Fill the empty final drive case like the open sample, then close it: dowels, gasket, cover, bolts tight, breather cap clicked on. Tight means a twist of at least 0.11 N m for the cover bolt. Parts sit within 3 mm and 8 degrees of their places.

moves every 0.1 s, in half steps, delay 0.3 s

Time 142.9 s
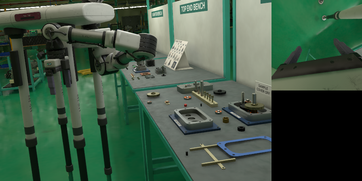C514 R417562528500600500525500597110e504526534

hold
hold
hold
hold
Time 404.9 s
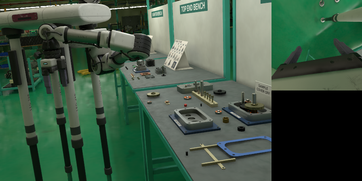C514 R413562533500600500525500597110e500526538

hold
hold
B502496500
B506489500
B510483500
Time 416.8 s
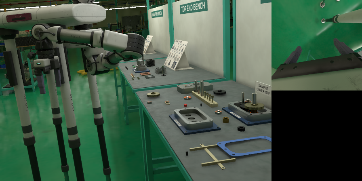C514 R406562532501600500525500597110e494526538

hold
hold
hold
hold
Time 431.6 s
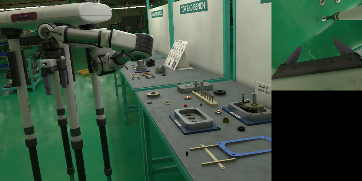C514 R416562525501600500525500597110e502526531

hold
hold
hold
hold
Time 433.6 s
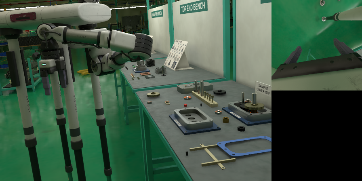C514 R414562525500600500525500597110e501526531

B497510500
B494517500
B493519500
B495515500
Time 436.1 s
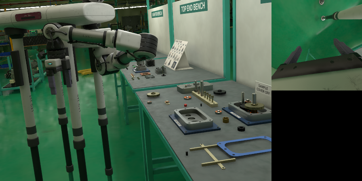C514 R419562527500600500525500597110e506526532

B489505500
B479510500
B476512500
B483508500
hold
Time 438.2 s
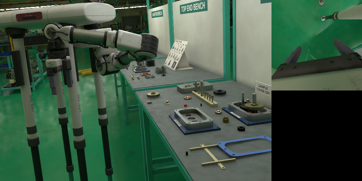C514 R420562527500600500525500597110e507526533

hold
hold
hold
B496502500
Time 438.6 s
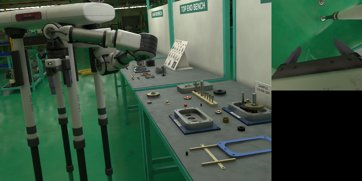C514 R419562528500600500525500597110e506526533

B487505500
B479509500
B479509500
B488505500
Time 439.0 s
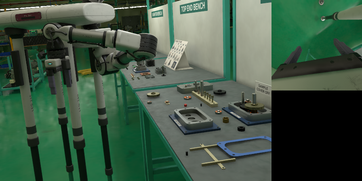C514 R418562528500600500525500597110e506526533

hold
hold
hold
hold
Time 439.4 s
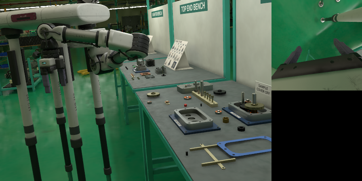C514 R411562533501600500525500597110e499526539

hold
hold
hold
hold
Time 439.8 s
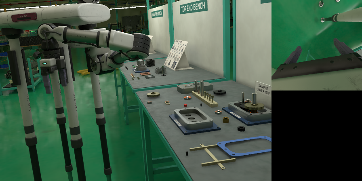C514 R412562533500600500525500597110e499526538

B504498500
B513494500
B522490500
B523489500
B514493500
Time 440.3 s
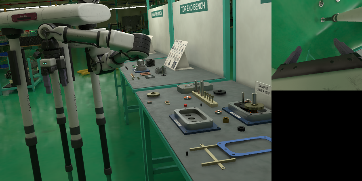C514 R414562531501600500525500597110e501526537

hold
hold
hold
hold
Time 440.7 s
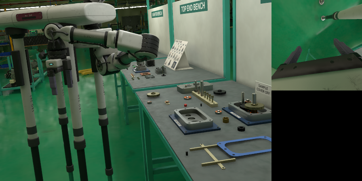C514 R420562526500600500525500597110e507526532

hold
hold
hold
B494503500
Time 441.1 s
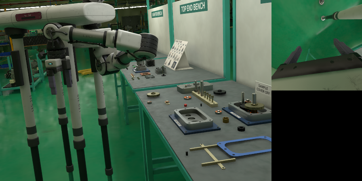C514 R419562527500600500525500597110e506526532

B484507500
B477510500
B480508500
hold
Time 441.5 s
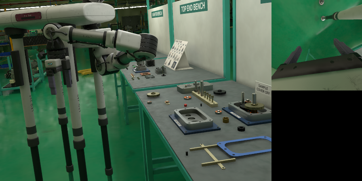C514 R418562528500600500525500597110e506526533

hold
hold
hold
hold
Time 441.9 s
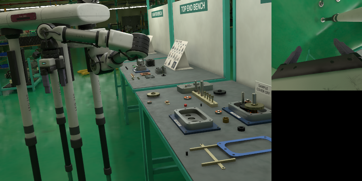C514 R412562532501600500525500597110e499526538

hold
hold
hold
hold
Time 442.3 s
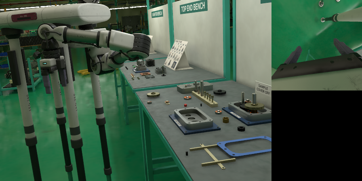C514 R412562532500600500525500597110e500526537

B506498500
B517496500
B524494500
B521494500
hold
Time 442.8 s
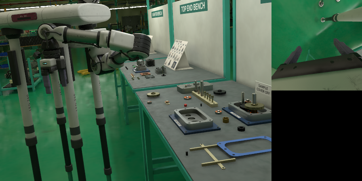C514 R413562531501600500525500597110e502526536

hold
hold
hold
hold
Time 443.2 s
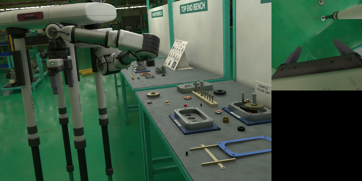C514 R421562527500600500525500597110e508526533

hold
hold
hold
hold
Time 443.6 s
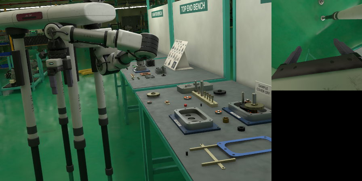C514 R420562528500600500525500597110e507526533

B495498500
B486494500
B479491500
B482492500
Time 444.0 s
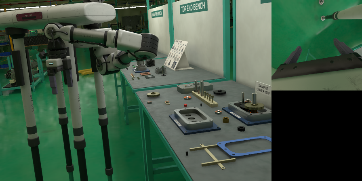C514 R420562528500600500525500597110e507526533

hold
hold
hold
hold
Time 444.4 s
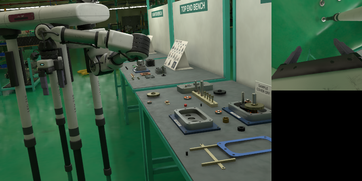C514 R411562526501600500525500597110e500526532

hold
hold
hold
B503499500
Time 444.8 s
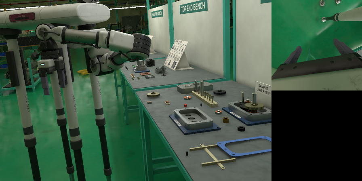C514 R412562526500600500525500597110e500526532

B512495500
B522491500
B525490500
B517494500
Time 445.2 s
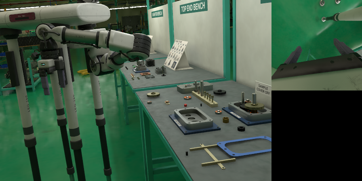C514 R413562526501600500525500597110e500526532

hold
hold
hold
hold
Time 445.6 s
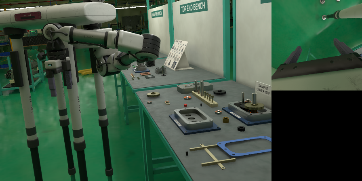C514 R421562520500600500525500597110e508526526

hold
hold
hold
hold
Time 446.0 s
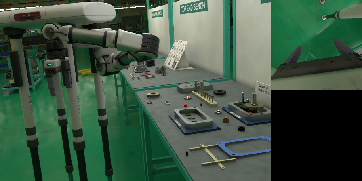C514 R420562521500600500525500597110e507526526

B498501500
B491505500
B481509500
B478510500
B485507500
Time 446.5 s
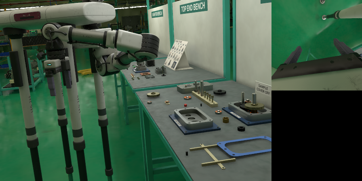C514 R420562521500600500525500597110e506526528

hold
hold
hold
hold
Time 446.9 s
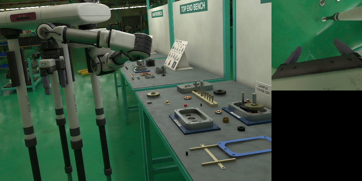C514 R413562527501600500525500597110e501526532

hold
hold
hold
hold
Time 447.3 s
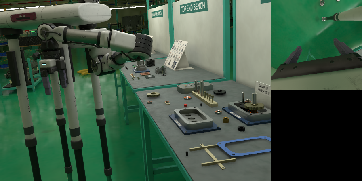C514 R414562526500600500525500597110e501526532

B502499500
B510495500
B520491500
B524489500
B517492500
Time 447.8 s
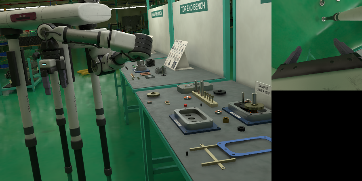C514 R414562526500600500525500597110e502526531

hold
hold
hold
hold
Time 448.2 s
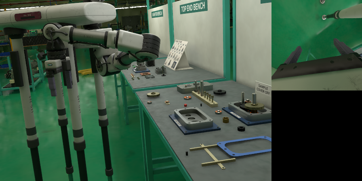C514 R422562520500600500525500597110e508526526

hold
hold
hold
hold
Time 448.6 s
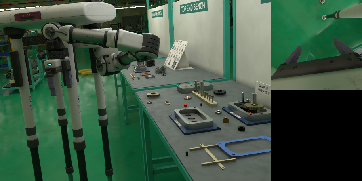C514 R421562520500600500525500597110e508526526

B499500500
B492504500
B481509500
B475512500
B480509500
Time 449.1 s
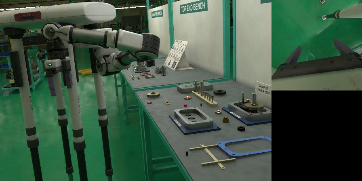C514 R421562521500600500525500597110e507526527

hold
hold
hold
hold
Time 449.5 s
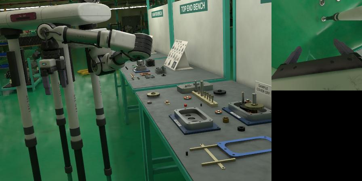C514 R412562527501600500525500597110e500526532

hold
hold
hold
hold
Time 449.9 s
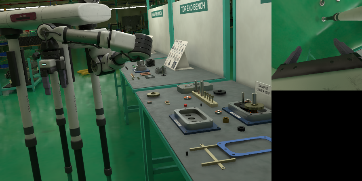C514 R413562527500600500525500597110e501526532

hold
B506497500
B516493500
B523490500
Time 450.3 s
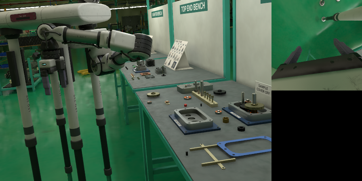C514 R413562527500600500525500597110e501526532

B520491500
hold
hold
hold
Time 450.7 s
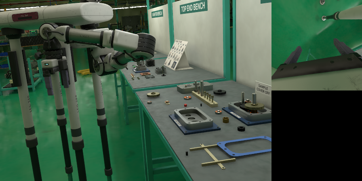C514 R420562522500600500525500597110e507526527

hold
hold
hold
hold
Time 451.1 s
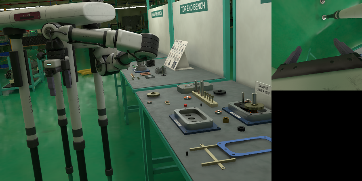C514 R420562521500600500525500597110e507526526

hold
hold
B495502500
B484505500
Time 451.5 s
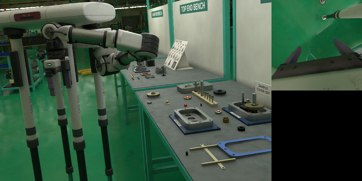C514 R420562521500600500525500597110e507526527

B476507500
B479506500
B490503500
hold
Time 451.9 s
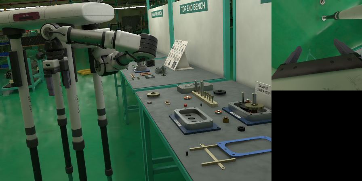C514 R415562524500600500525500597110e502526530

hold
hold
hold
hold
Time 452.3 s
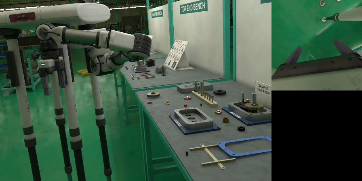C514 R413562525500600500525500597110e500526531

hold
B505498500
B516495500
B524492500
